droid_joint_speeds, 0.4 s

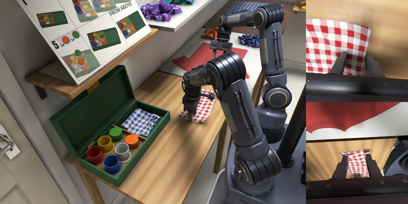R joints -11 20 -57 87 21 87 -138, 385 -393 120, 0 44 -90, -100 -1 -1, 38. L joints -43 39 -6 101 -13 51 49, 388 -40 17, 0 -4 -100, -5 100 -4, 45. Torso joints 331. Base. Camera 93 744 802, 42 -65 -64, -87 -49 -8

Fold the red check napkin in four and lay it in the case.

[0.00, 0.00, 0.00, 0.00, 0.00, 0.00, 0.00, 0.65, 0.00, 0.01, 0.00, 0.00, 0.00, -0.02, 0.00, 0.59, 0.000, 0.000, 0.000, 0.000]
